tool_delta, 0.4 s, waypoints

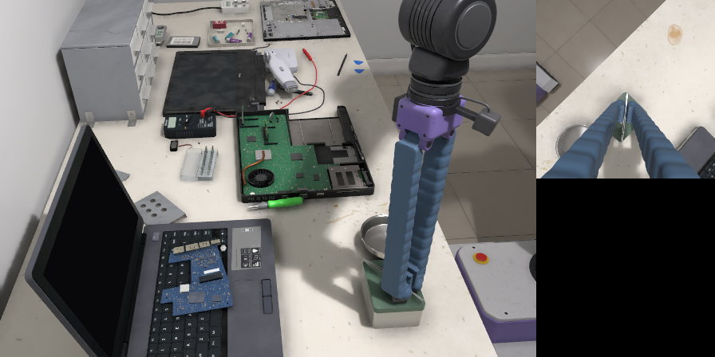R 203 667 581, -2 99 -13, -75 -10 -65, 2. Camera 748, -1 62 78, 100 2 0

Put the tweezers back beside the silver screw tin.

R500501500500500500518
